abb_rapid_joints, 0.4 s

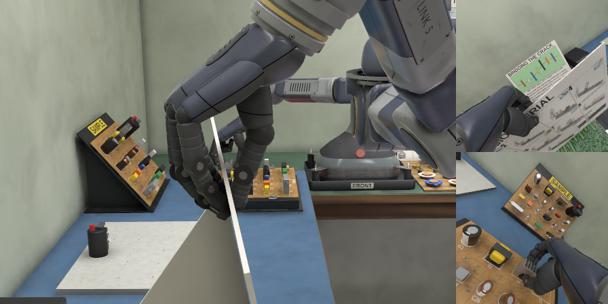R joints 69 78 -84 52 102 -56 -42, 571 -516 76, 3 1 -100, 96 27 3, 26, tips 15 26 124, 24 67 126, 6 67 125, -10 42 64, -22 40 58. L joints 104 102 -40 34 85 -110 -46, 170 715 377, -3 -10 -99, -97 -24 5, 0, tips 15 -39 124, 22 -52 125, 3 -50 124, -12 -48 122, -28 -50 109. Torso joints 535. Base. Camera 7 1209 531, 30 -93 -22, -95 -30 -3
T_ROB_R: MoveAbsJ [69.0,77.9,-84.0,51.5,101.6,-55.6,-41.7], vmax, fine, tool0;
T_ROB_R: g_MoveTo 25.9;
T_ROB_R: Set_thumb [15.0,26.3,124.3];
T_ROB_R: Set_index [23.6,67.2,125.6];
T_ROB_R: Set_middle [6.5,67.1,125.4];
T_ROB_R: Set_ring [-9.9,41.7,64.0];
T_ROB_R: Set_little [-21.9,40.4,57.9];
T_ROB_L: MoveAbsJ [103.8,101.8,-39.7,33.7,85.1,-109.9,-45.7], vmax, fine, tool0;
T_ROB_L: g_MoveTo 0.0;
T_ROB_L: Set_thumb [15.2,-39.3,123.6];
T_ROB_L: Set_index [21.7,-51.7,124.7];
T_ROB_L: Set_middle [3.3,-50.2,123.9];
T_ROB_L: Set_ring [-12.1,-48.4,121.9];
T_ROB_L: Set_little [-27.9,-49.7,109.4];
Set_torso [534.9];
Set_base [0.0,0.0,0.0];

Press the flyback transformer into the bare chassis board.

T_ROB_R: MoveAbsJ [69.2,78.4,-84.1,51.8,101.9,-55.7,-41.5], vmax, fine, tool0;
T_ROB_R: g_MoveTo 26.1;
T_ROB_R: Set_thumb [14.6,26.1,124.3];
T_ROB_R: Set_index [23.6,67.4,125.7];
T_ROB_R: Set_ring [-9.9,40.5,65.5];
T_ROB_R: Set_little [-21.0,39.2,58.6];
T_ROB_L: MoveAbsJ [103.9,101.8,-39.6,33.8,85.2,-109.9,-45.6], vmax, fine, tool0;
T_ROB_L: Set_thumb [18.0,-73.3,105.6];
T_ROB_L: Set_index [18.3,-28.7,111.7];
T_ROB_L: Set_middle [4.6,-42.0,119.6];
T_ROB_L: Set_ring [-11.4,-43.8,119.9];
T_ROB_L: Set_little [-27.8,-49.7,109.4];
Set_base [0.0,-0.2,0.0];
